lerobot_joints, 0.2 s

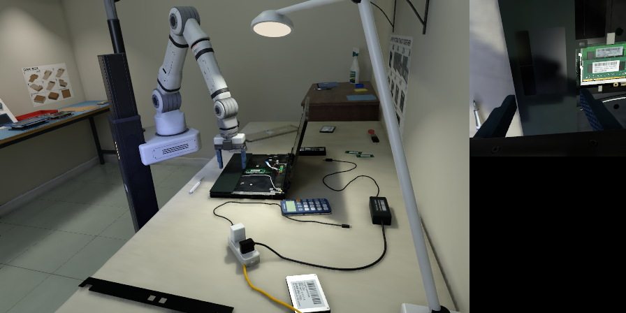R joints 81 33 120 1 27 -128, 130 -448 53, 1 -1 -100, 71 -70 1, 81. Torso joints 454. Base. Camera -404 -1427 505, 46 82 -35, 85 -52 -9
{"j1.pos": 81.4, "j2.pos": 33.1, "j3.pos": 119.8, "j4.pos": 1.3, "j5.pos": 26.6, "j6.pos": -128.1, "grip.pos": 73, "t1.pos": 454.3, "forward.pos": 0.0, "left.pos": 0.0, "turn_left.pos": 0.0}

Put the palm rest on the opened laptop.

{"j1.pos": 83.0, "j2.pos": 33.7, "j3.pos": 117.1, "j4.pos": 0.3, "j5.pos": 28.8, "j6.pos": -128.7, "grip.pos": 37, "t1.pos": 454.2, "forward.pos": -0.2, "left.pos": 0.0, "turn_left.pos": 0.0}
